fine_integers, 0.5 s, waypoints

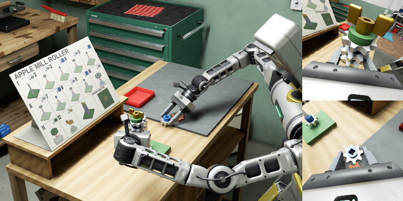R 491 -318 29, 67 37 -64, 49 -87 0, 59. L 592 50 194, -10 -95 -31, -99 10 0, 57. Base. Camera 488 1280 1008, 4 -87 -49, -100 -4 -1
49109,-31764,2880,-25817,-6712,-12073,5907,59184,4974,19366,13462,-14907,9754,5660,0,0,0

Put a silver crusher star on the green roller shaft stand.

49112,-31575,6037,-25803,-6816,-12076,4351,59194,5087,19472,13496,-14898,9775,4216,-16,0,-3
